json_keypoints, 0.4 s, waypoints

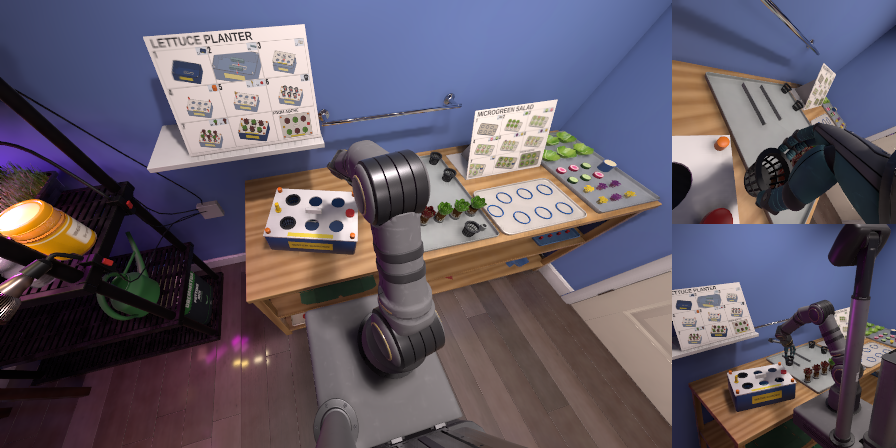R 513 -81 935, 0 -1 -100, 35 -94 1, 52, tips 13 6 104, 20 71 106, 5 71 105. Base. Head -13 55. Camera 10 142 1517, 56 -13 -82, -23 -97 0
{"arm": {"points": [513.9, -80.2, 1054.7, 501.0, -47.8, 934.5, 526.0, -114.9, 935.0], "thumb": [13.0, 6.5, 104.4], "index": [20.0, 70.8, 105.6], "middle": [5.2, 70.5, 105.3]}, "base": [0.0, 0.0, 0.000], "head": [-0.231, 0.956]}

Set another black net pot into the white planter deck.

{"arm": {"points": [589.6, 77.9, 1057.3, 570.5, 98.8, 937.2, 607.4, 55.3, 937.3], "thumb": [13.2, 16.7, 104.6], "index": [19.8, 66.5, 105.5], "middle": [5.1, 63.9, 104.4]}}
